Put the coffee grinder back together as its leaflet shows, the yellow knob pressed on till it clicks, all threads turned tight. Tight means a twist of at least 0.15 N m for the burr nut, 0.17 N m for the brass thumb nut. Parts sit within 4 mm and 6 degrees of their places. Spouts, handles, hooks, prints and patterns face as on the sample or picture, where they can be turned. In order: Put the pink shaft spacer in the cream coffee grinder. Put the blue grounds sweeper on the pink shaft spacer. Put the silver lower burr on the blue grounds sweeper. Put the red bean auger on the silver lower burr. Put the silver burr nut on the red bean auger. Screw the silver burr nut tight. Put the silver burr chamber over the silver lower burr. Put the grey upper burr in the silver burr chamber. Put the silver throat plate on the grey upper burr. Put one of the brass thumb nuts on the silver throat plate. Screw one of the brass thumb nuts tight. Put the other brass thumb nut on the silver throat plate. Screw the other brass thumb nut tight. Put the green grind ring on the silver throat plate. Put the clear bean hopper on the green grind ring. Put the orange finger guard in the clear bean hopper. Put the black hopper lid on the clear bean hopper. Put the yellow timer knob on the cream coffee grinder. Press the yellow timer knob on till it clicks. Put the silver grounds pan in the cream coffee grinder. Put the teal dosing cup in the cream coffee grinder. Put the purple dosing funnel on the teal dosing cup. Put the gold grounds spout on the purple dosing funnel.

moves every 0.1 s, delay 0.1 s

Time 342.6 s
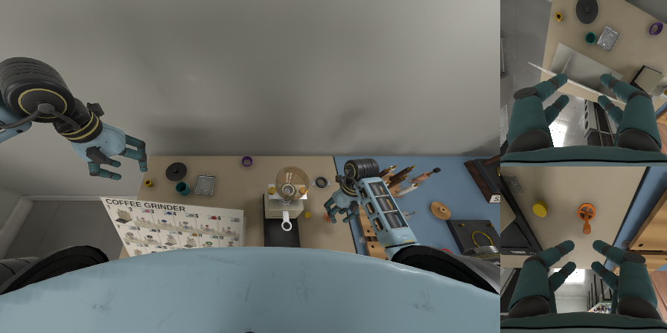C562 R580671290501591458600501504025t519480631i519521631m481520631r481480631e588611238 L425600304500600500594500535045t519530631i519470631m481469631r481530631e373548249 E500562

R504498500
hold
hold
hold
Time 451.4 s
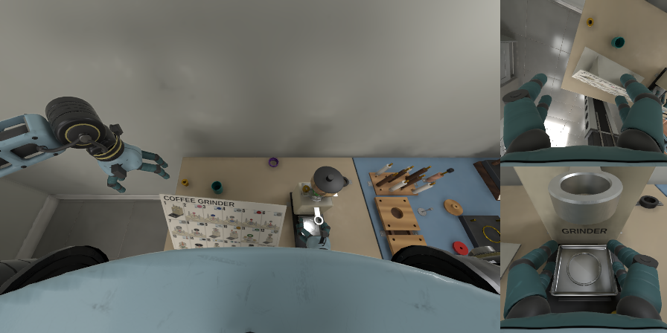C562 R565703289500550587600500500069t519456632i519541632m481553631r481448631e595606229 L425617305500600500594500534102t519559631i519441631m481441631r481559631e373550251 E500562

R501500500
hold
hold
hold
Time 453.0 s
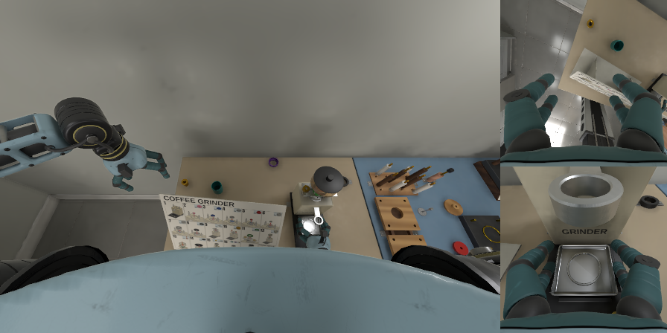C562 R564703289500550586600500500085t519448632i519549632m481554631r481446632e594606227 L427618306499600501592500539078t519547631i519453631m481452631r481548631e373550253 E500562

Rm500504500r500497499e478502468 Lt500489500i500512500m500511500r500489500
Rm500503500e476502469 Lt500495500i500505500m500510500r500490500
Rm500502500e474501472 Lt500495500i500505500m500505500r500495500
R503500498e472501475 Lt500499500i500501500m500501500r500499500
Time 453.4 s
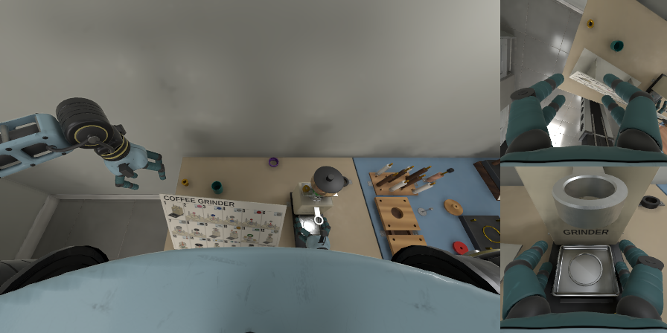C562 R564703290499550586600500501100t519442631i519558631m481559631r481441631e588607217 L427618306499600501592500540053t519535631i519465631m481464631r481536631e374550254 E500562

Rm500499500e474501479 L505503502501496500500t500495499i500508499m500506499r500494499
R502501497m500498500 L515511509502486501500t500498500i500502500m500503500r500497500
R501500497 L527521518504474502500t500495499i500507499m500508499r500492499
R501495498 L538529527505463504500t500501500i500499500m500499500r500501500
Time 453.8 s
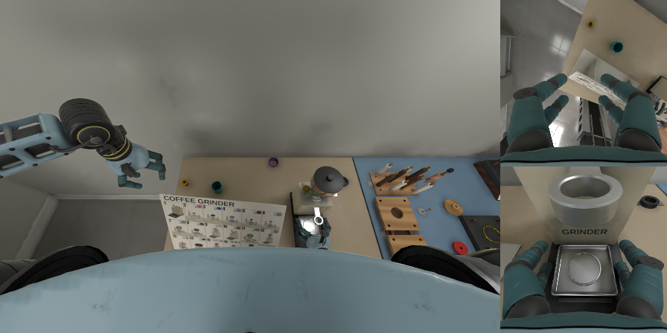C562 R565703289499550586600500501100t519442631i519558631m481559631r481441631e581607211 L428619307499600502590500543045t519531631i519470631m481469631r481531631e374550255 E500562

R502490498 L546535532506457505500r500502500
R501485495 L549539533506454506500
R501482489 L548542531506455506500e547519567
R501482481 L543547527505460505500e549522557
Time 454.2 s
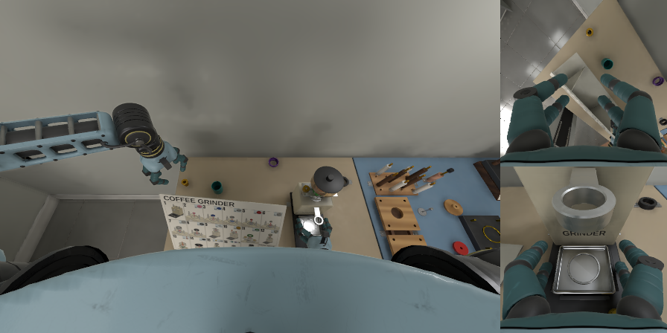C562 R565700288499551586600500500100t519442631i519558631m481558631r481441631e580606207 L440629316492600505565502576046t519531631i519470631m481469631r481531631e382553275 E500562

R500484473 L536553522505467504500
R502486469500500500500 L527560517504474504500
R506488468496500500500 L521565513503480503500
R517489471489500500500 L517568511502483502500
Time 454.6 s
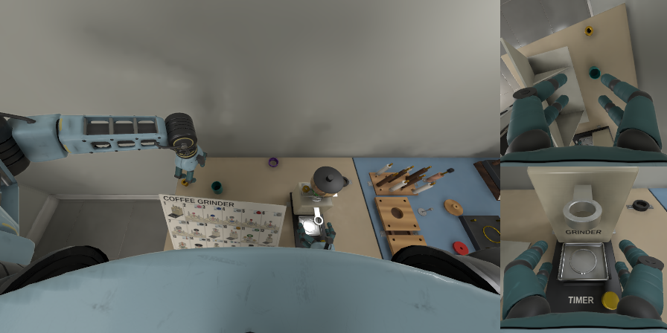C562 R565695280499551586600500500100t519442631i519558631m481558631r481441631e583599199 L452647324484599504529501596046t519532631i519469631m481469631r481531631e400563293 E500562

R529489478481500500500e498472468 L515569509502485502500
R541487490473500500500e466478463 L514567508501487502500
R552484498466499500500e430495470 L512564508501488502500
R562478500459498500500e424512491 L511560507501489501500
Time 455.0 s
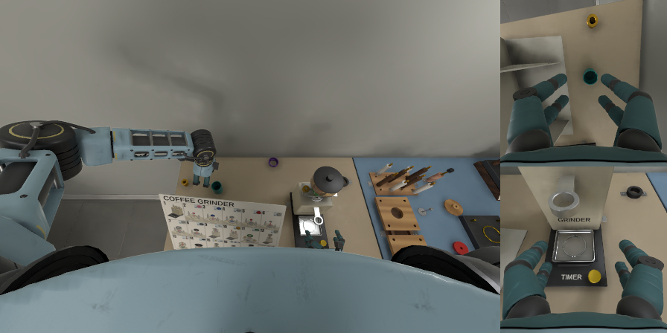C562 R573692275499567574600501501100t519442631i519558631m481558631r481441631e576593189 L457668328481598502513501599046t519532631i519469631m481469631r481531631e412575296 E500562

R567473499454499499500e452525513 L509556507502490501500
R563464502454501499500e496528528 L508544505502492501500
R555455510457503498500 L506532503501494501500
R540443518464503497500 L504518501
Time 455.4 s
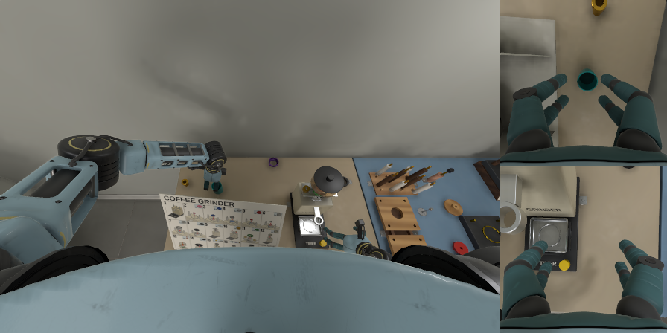C562 R589686276496590543600502504100t519442631i519558631m481558631r481441631e566598192 L460683330480598500503500600046t519532631i519469631m481469631r481531631e422583296 E500562

R524435524472502497500e551514540 L502509500
R507430526480501498500e553505537
R494428528486501499500e558496535
R484428527490500499500e561487534
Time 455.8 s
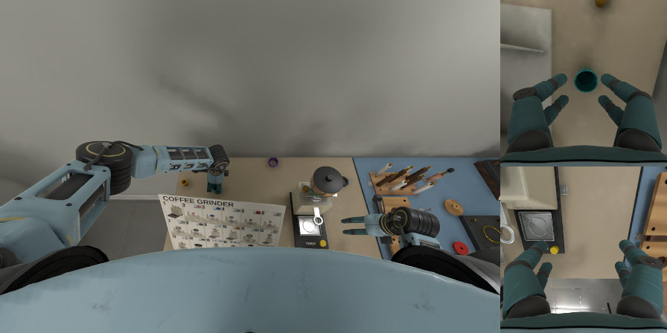C562 R599668282499599511600501501100t519442631i519558631m481558631r481441631e579603202 L460688330479598500500500600046t519532631i519469631m481469631r481531631e424586295 E500562

R478429526493500500500e564480536
R473431525e563475541
R469433526e560471548
R463436527498499501500e557467557
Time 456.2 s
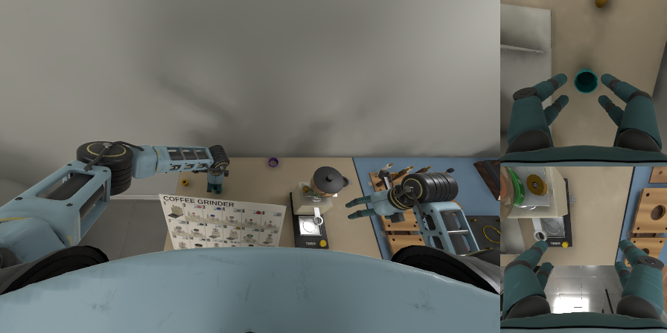C562 R593644291500600503600500500100t519442631i519558631m481558631r481441631e602596215 L461688330479598500500500600046t519532631i519469631m481469631r481531631e424586295 E500562

R459440527e552461565
R459446526e545457567
R463453522e534456564
R471464516499501500500e523464551
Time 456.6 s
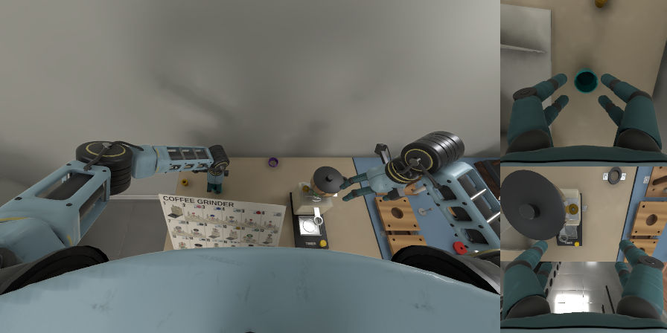C562 R582627299500600502600500501100t519442631i519558631m481558631r481441631e614588230 L460688330479598500500500600046t519532631i519469631m481469631r481531631e424586295 E500562

R480474510e514473537
R488484505e507484522
R494492502
hold
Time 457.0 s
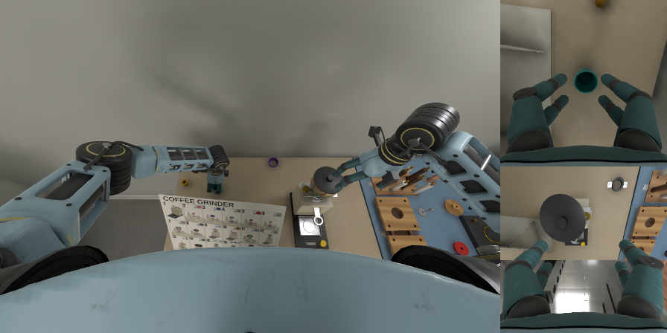C562 R575618303500600501600500501100t519442631i519558631m481558631r481441631e620579243 L461688330479598500500500600046t519532631i519469631m481469631r481531631e424586294 E500562

hold
hold
hold
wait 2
R499499498
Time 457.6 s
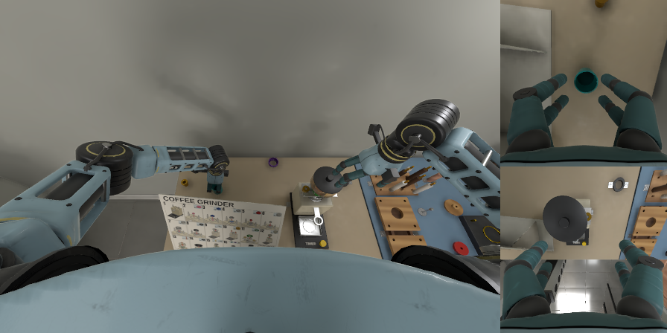C562 R574617303500600501600500501100t519442631i519558631m481558631r481441631e620578244 L460688330479598500500500600046t519532631i519469631m481469631r481531631e424586294 E500562

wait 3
L499503500
L499507501
L499515502
R499499499 L499521502
L499523502
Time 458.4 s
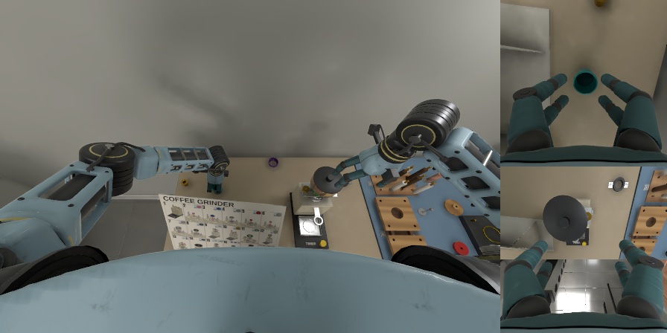C562 R574617303500600501600500500100t519442631i519558631m481558631r481441631e620578244 L460690330479598500500500600046t519532631i519469631m481469631r481531631e426587294 E500562

L499522501
L499519500
L499516499
L499511500
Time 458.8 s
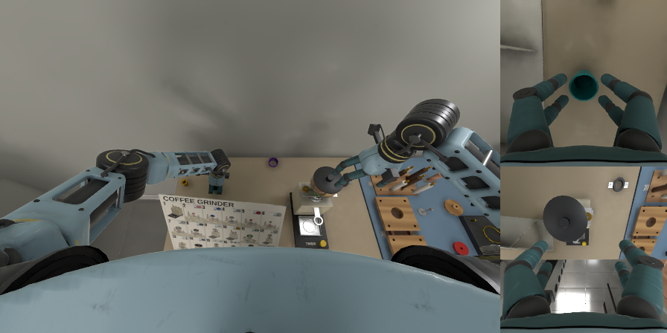C562 R574617303500600501600500501100t519442631i519558631m481558631r481441631e620578244 L460698331479598500500500600046t519532631i519469631m481469631r481531631e432592292 E500562

L499507500
hold
hold
hold
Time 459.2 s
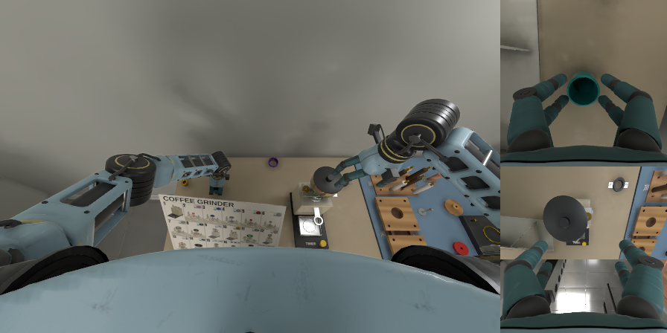C562 R574617303500600501600500501100t519442631i519558631m481558631r481441631e620578244 L460700331479598500500500600046t519532631i519469631m481469631r481531631e434593291 E500562

hold
Lt500494500i500506500m500506500r500494500
Lt500488500i500512500m500512500r500488500
Lt500488500i500512500m500512500r500488500
Lt500499499i500503499m500503499r500497499
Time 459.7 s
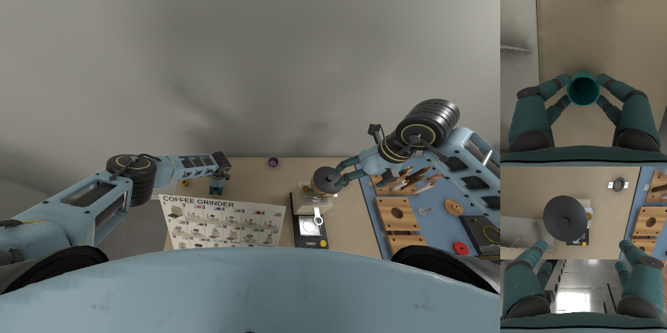C562 R574617303500600501600500501100t519442631i519558631m481558631r481441631e620578244 L460700331479598500500500600033t519524631i519475631m481475631r481525631e434593291 E500562

Lt500498499i500506498m500507498r500494498
Lt500494498i500512496m500512496r500488496
Lt500493498
L500498498i500510497
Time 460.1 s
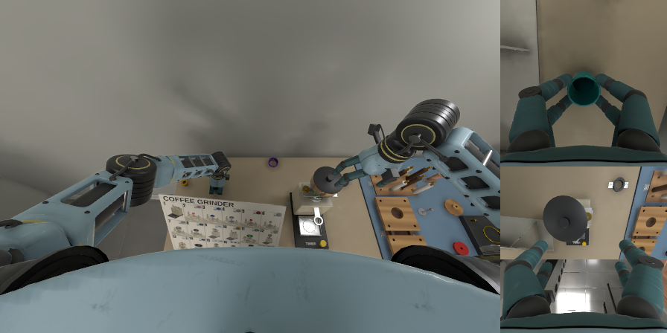C562 R574617303500600501600500501100t519442631i519558631m481558631r481441631e620578244 L460700331479598500500500600031t519524631i519477631m481476631r481524631e434593291 E500562

L500495498
L500487498500501500500i500510497
L502478498500503500500
L506466497500511500500
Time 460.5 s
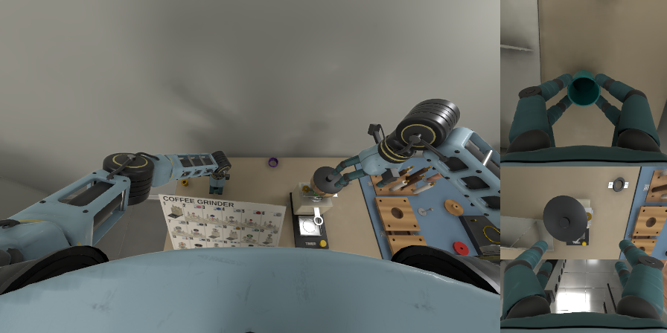C562 R574617303500600501600500501100t519442631i519558631m481558631r481441631e620578244 L461697331479598500501500600030t519523630i519477631m481476631r481524631e431591292 E500562

L512455496500520500500
L519445493500532500500
L525438491500542500500
L529434489500550500500e482458517
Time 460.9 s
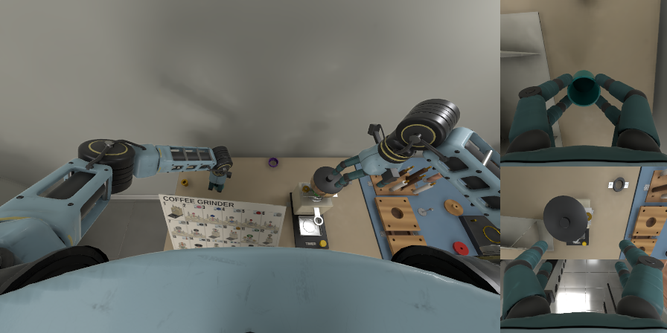C562 R574617303500600501600500501100t519442631i519558631m481558631r481441631e620578244 L465685330480598505523499597030t519523630i519477630m481476631r481524631e425585295 E500562

L532432488499554500500e488456517
L532432488499555501500
L533431488499556501500
L533432488500556501500
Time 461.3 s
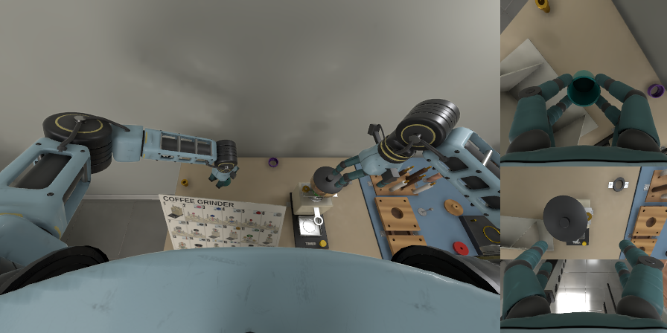C562 R574617303500600501600500501100t519442631i519558631m481558631r481441631e620578244 L475664327486598515571499571030t519523630i519477630m481476631r481524631e420572300 E500562

L533431489500557500500
L533431489500557500500
L532432489500556501500
L530437489500552501500
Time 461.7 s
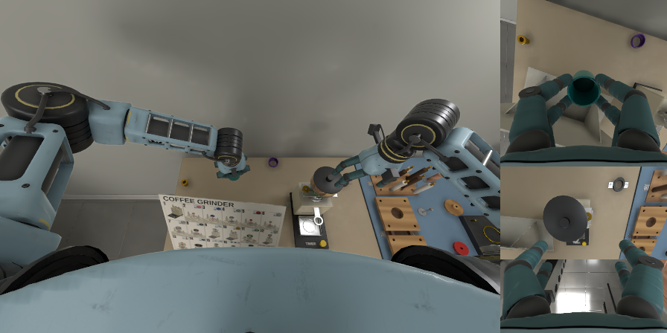C562 R574617303500600501600500501100t519442631i519558631m481558631r481441631e620578244 L485643325496598521598500519030t519523630i519477630m481476631r481524631e418559303 E500562

L527443491500547501500
L521456493499537500500
L515468495499526500500e501480500
Re500500501 L508481496499515500500
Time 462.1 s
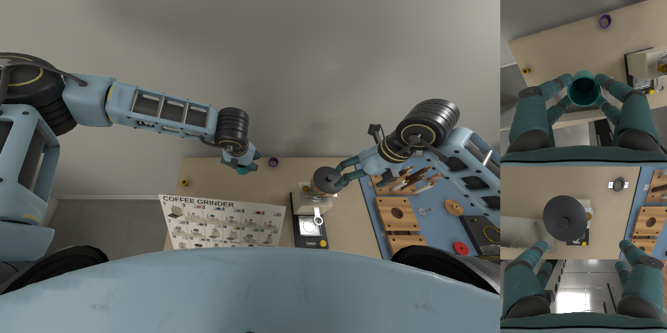C562 R574617304500600501600500501100t519442631i519558631m481558631r481441631e620578244 L494627322506598521596501471030t519523630i519477630m481476631r481524631e418548304 E500562

hold
L501496498500503500500
hold
hold
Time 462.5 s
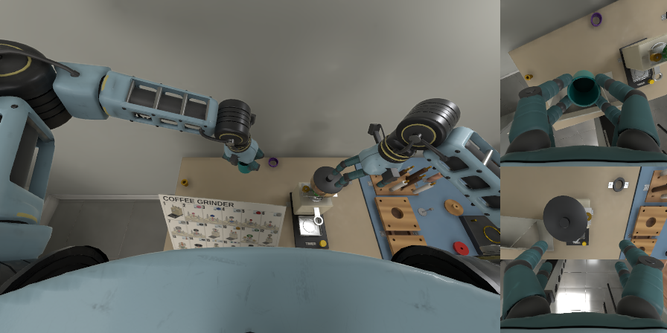C562 R574617303500600501600500501100t519442631i519558631m481558631r481441631e620578244 L495623322507598519593501462030t519523630i519477630m481476631r481524631e419545304 E500562

hold
B499498500
B494492500
B487483500
B481473500
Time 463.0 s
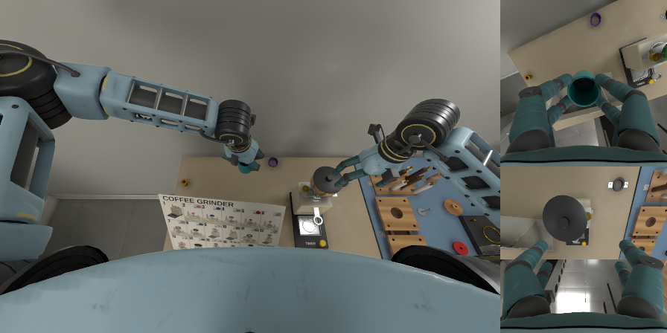C562 R575617303500600500600500500100t519442631i519558631m481558631r481441631e621578243 L496624321508598519593500462030t519523630i519477630m481476631r481524631e420544303 E500562

B475465500
B470458500
B465452500
B462448500
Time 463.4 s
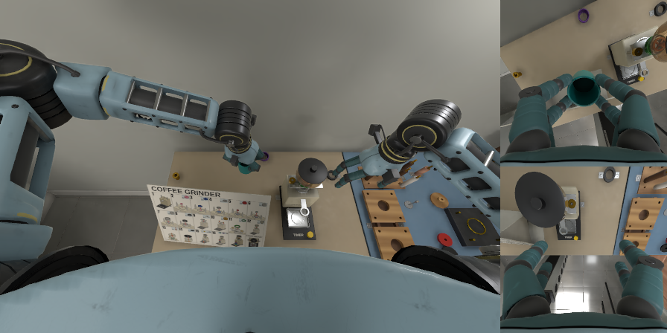C562 R575617303500600501600500500100t519442631i519558631m481558631r481441631e621577243 L496623321508598520593500462030t519523630i519477630m481476631r481524631e420544303 E500562

R500500499 B460445500
B460444500
B460445500
B462447500
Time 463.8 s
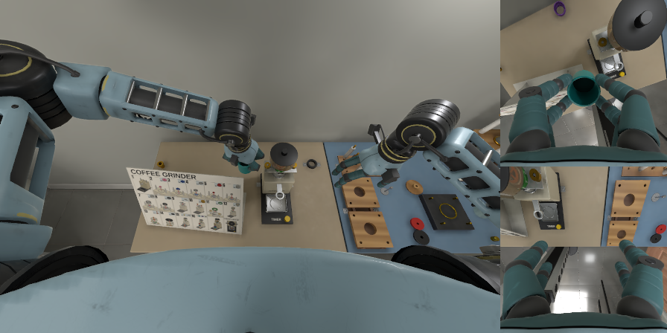C562 R574617303500600501600500501100t519442631i519558631m481558631r481441631e620578244 L496623321507598520593500462030t519523630i519477630m481476631r481524631e419545304 E500562

B464450500
B468455500
B472462500
B478470501
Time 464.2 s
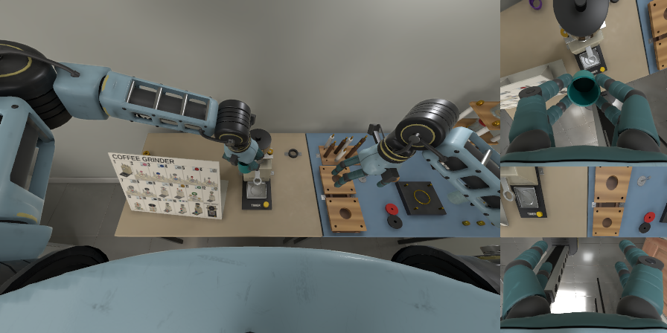C562 R574617304499600501600501501100t519442631i519558631m481558631r481441631e619578245 L495623322507598520593501462030t519523630i519477630m481476631r481524631e418545305 E500562

B484479501
B491488500
hold
hold
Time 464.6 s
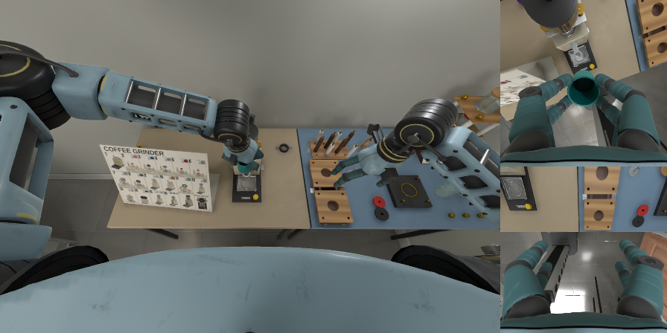C562 R573617304499600501600501500100t519442631i519558631m481558631r481441631e619578246 L494623322507598520593501462030t519523630i519477630m481476631r481524631e417545305 E500562

hold
L500499499
hold
hold
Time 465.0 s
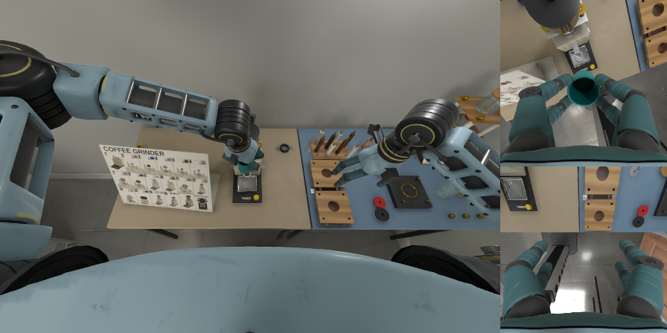C562 R574617303500600500600500501100t519442631i519558631m481558631r481441631e621578243 L496624321508598519593500462030t519523630i519477630m481476631r481524631e420545303 E500562

hold
hold
hold
hold
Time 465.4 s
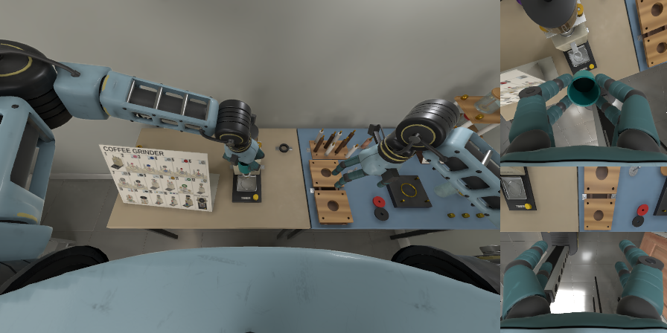C562 R574617304500600501600500501100t519442631i519558631m481558631r481441631e620578244 L495623322507598520593501462030t519523630i519477630m481476631r481524631e419545304 E500562

hold
hold
L499504498
L499511499
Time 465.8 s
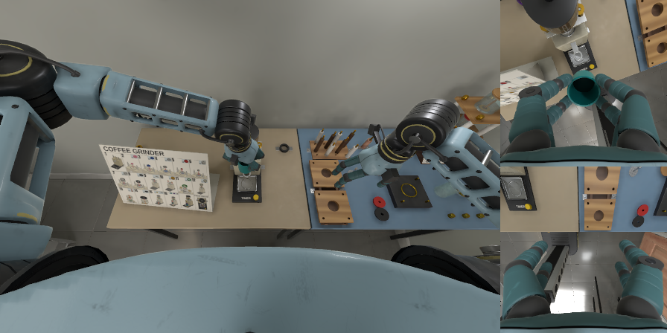C562 R574617303500600501600500501100t519442631i519558631m481558631r481441631e620578244 L496623322507598520593501462030t519523630i519477630m481476631r481524631e419545304 E500562

L498525499
L499537500500500499500
L498551500
L499560499
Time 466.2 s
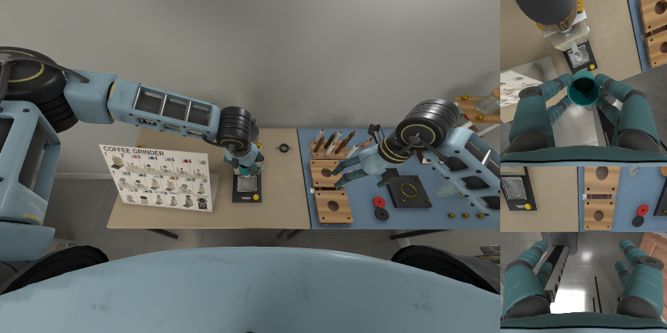C562 R574617303500600501600500501100t519442631i519558631m481558631r481441631e620578244 L495629322507598519593500462030t519523630i519477630m481476631r481524631e420548305 E500562

L499566499
L499568499
L499569499
L498570498
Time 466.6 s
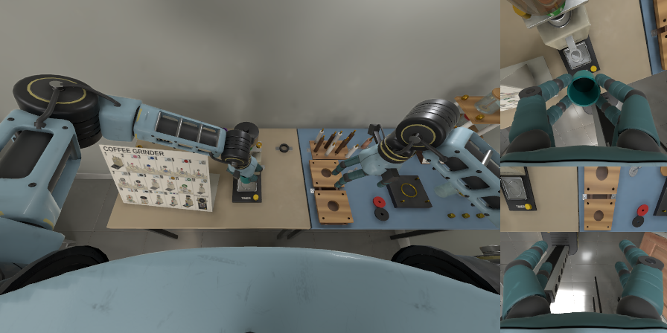C562 R574617303500600501600500500100t519442631i519558631m481558631r481441631e620578244 L496651322508598519593500462030t519523630i519477630m481476631r481524631e425562304 E500562

L498570498e521540493
L498569498
L498565499
L499558499
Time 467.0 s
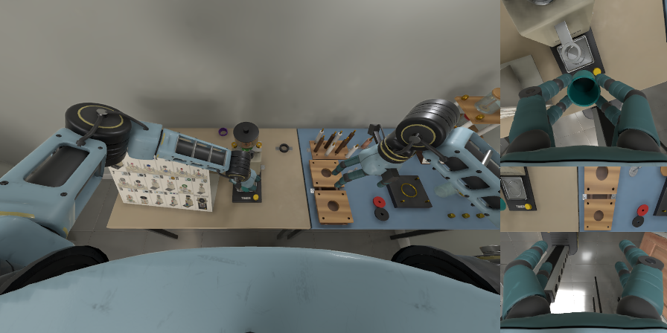C562 R574617303500600501600500501100t519442631i519558631m481558631r481441631e620578244 L496670322508598519593500462030t519523630i519477630m481476631r481524631e430571303 E500562

L499545499
L499531498
L499518498
L499508499
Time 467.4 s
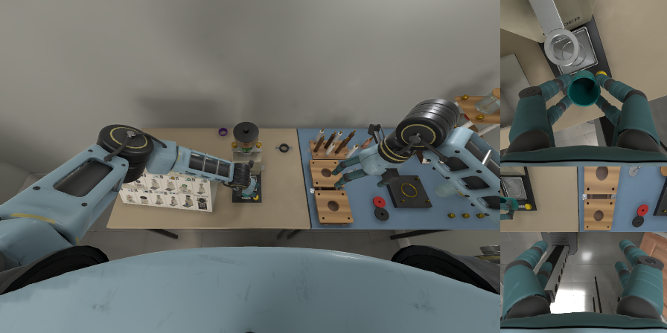C562 R574617303500600501600500501100t519442631i519558631m481558631r481441631e620578244 L495686322508598519593500462030t519523630i519477630m481476631r481524631e435581299 E500562

Lt499495499i501510497m501510497r501488496
hold
hold
hold
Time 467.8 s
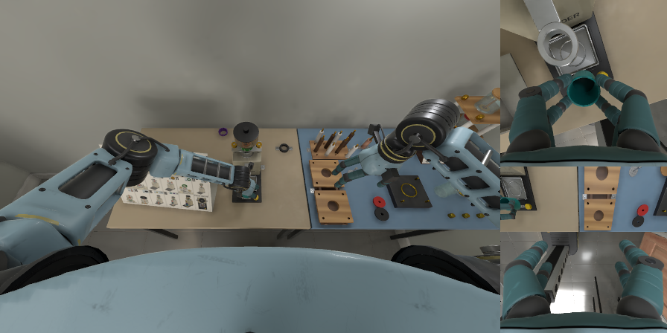C562 R574617303500600501600500501100t519442631i519558631m481558631r481441631e620578244 L495688322508598519592500462030t519523630i519477630m481476631r481524631e436582299 E500562

hold
L499500502
L499502506499501500500
L499504513499501501500
L500506520498500501500
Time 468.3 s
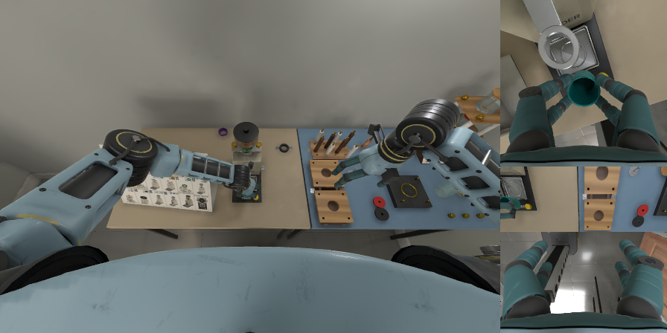C562 R574617303500600501600500501100t519442631i519558631m481558631r481441631e620578244 L495689323508598519592500462030t518523630i519477630m481476631r481524630e436582299 E500562

L500507525498500501500
L499507527498500501500
L499507527
L499508525
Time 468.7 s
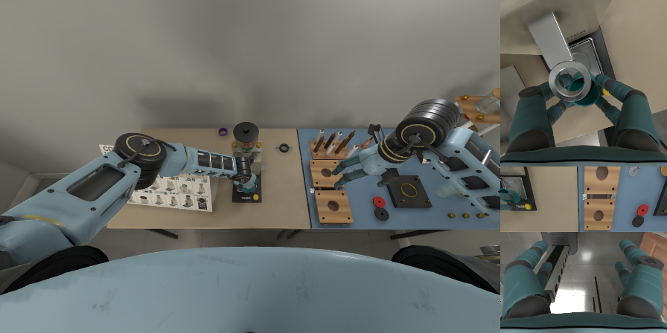C562 R574617303500600501600500500100t519442631i519558631m481558631r481441631e620578244 L495691331507598516592500461030t518523630i519477630m481476631r481524630e441584297 E500562

L499509518
L499509512
L499508506501500500500
L499506502
